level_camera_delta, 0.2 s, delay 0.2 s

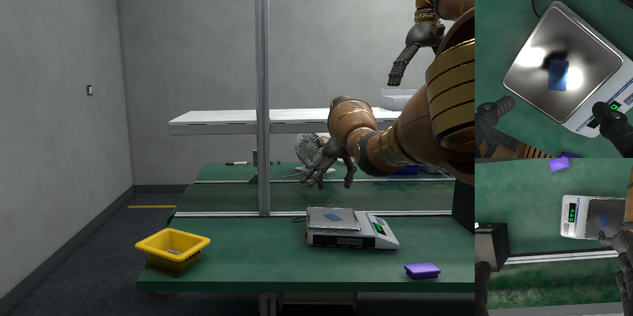R 497 8 984, 0 100 0, -100 0 4, 126, tips 0 -75 145, 23 74 147, 0 74 147, -23 74 147. L 293 319 1060, -8 100 -3, 92 9 38, 80, tips 0 49 145, 23 -101 131, 0 -48 147, -23 -102 129. Camera 495, 0 21 98, 100 2 0

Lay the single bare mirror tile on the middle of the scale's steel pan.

done
